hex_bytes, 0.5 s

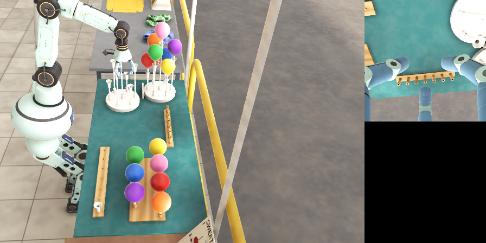R -236 1060 1617, -1 100 1, 52 0 85, 48, tips 0 -32 146, 28 16 146, -27 16 146. Base. Camera 1435, 5 65 76, 100 -8 0

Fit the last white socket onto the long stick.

48D3E2A607F28007E2A98800800800800800800800800800800800800
